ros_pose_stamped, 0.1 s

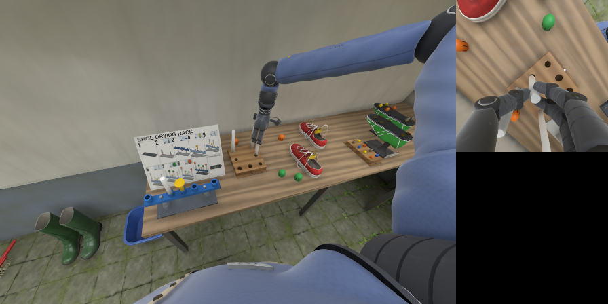R 734 -299 173, 0 0 -100, -78 63 0, 3, tips 0 -13 175, 15 12 177, -15 13 177. Base. Head -10 47. Camera 136 -20 764, 66 -11 -74, -17 -99 0
pose: {position: {x: 0.7337, y: -0.2993, z: 0.1728}, orientation: {x: -0.431, y: 0.902, z: 0.000, w: 0.002}}
gripper: {position: 0.0030}
thumb: {thumb_x: 0.0000, thumb_y: -0.0129, thumb_z: 0.1748}
index: {index_x: 0.0152, index_y: 0.0120, index_z: 0.1769}
middle: {middle_x: -0.0152, middle_y: 0.0131, middle_z: 0.1773}
base: {forward: 0.0000, left: 0.0000, turn_left: 0.000}
head: {pan: -0.169, tilt: 0.827}

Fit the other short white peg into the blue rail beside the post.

pose: {position: {x: 0.7211, y: -0.2780, z: 0.2134}, orientation: {x: -0.431, y: 0.902, z: -0.001, w: 0.001}}
gripper: {position: 0.0000}
thumb: {thumb_x: 0.0000, thumb_y: 0.0245, thumb_z: 0.1491}
index: {index_x: 0.0152, index_y: -0.0193, index_z: 0.1601}
middle: {middle_x: -0.0152, middle_y: -0.0198, middle_z: 0.1596}
